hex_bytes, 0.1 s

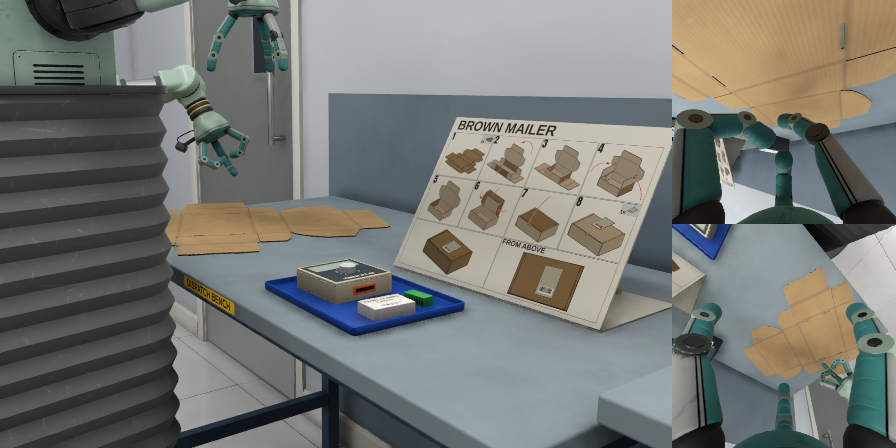R -154 -37 1343, 0 100 0, -70 0 71, 142, tips 0 -82 147, 71 41 147, -71 41 147. L -248 202 1651, 48 85 -19, -21 32 92, 9, tips 0 0 146, 16 -9 108, -16 -10 108. Base. Camera 1125, 0 20 98, 100 0 0

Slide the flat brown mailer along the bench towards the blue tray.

8008008008008008000008008008008008008008008008008028107FD7D984F85AEFD800800800800800800800800800800800800
